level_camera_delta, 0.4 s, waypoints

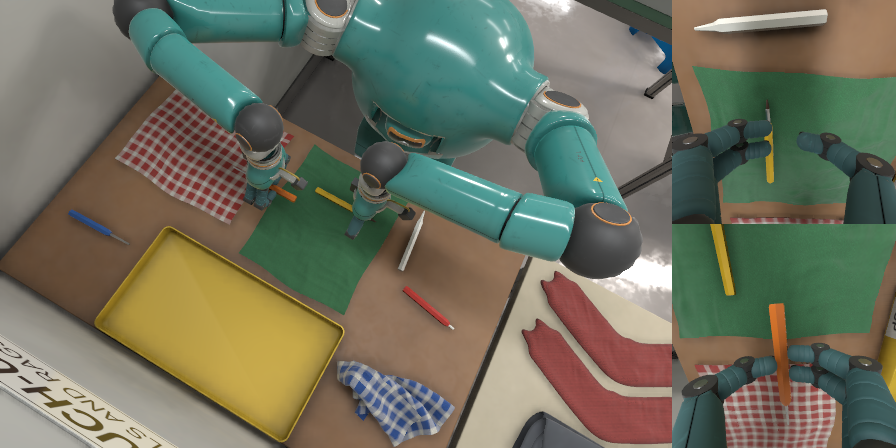R -79 798 340, -1 100 0, -49 0 -87, 9, tips 0 -15 129, 12 11 130, -12 12 130. L 111 814 288, -1 100 -1, -52 -1 -85, 24, tips 0 21 130, 12 -20 130, -12 -20 130. Base. Camera 1669, 6 95 32, 100 -7 0

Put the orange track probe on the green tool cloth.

R600516489499499499491t500502498i500497499m500497499 L601500375500513499499t500500500i500500500m500500500 B500500500
